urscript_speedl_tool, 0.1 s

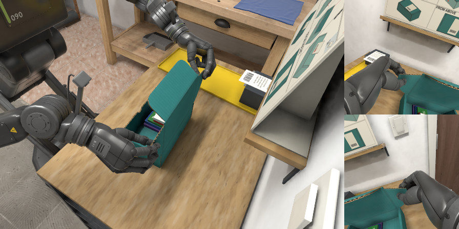R -15 446 271, 72 57 39, 53 -11 -84, 0, tips 15 39 124, 21 53 125, 4 56 125, -12 61 121, -27 52 109. L 118 446 525, 8 57 -81, -99 10 -3, 1, tips 15 -39 124, 23 -53 125, 6 -56 125, -9 -40 64, -21 -39 58. Base. Camera 611, 5 77 63, 100 -7 0

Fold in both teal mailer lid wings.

speedl(in_tool([-0.009, -0.041, -0.011, -0.51, -0.07, 0.36]), a=5) # right
rq_move(255) # right
set_thumb([0.000, 0.000, 0.000]) # right
set_index([0.000, 0.000, 0.000]) # right
set_middle([0.000, 0.000, 0.000]) # right
set_ring([0.000, 0.000, 0.000]) # right
set_little([0.000, 0.000, 0.000]) # right
speedl(in_tool([-0.006, 0.041, -0.009, 0.52, -0.07, -0.38]), a=5) # left
rq_move(255) # left
set_thumb([0.000, 0.000, 0.000]) # left
set_index([0.000, 0.000, 0.000]) # left
set_middle([0.000, 0.000, 0.000]) # left
set_ring([0.000, 0.000, -0.017]) # left
set_little([0.000, 0.000, 0.000]) # left
set_base([0.000, 0.000, 0.00])
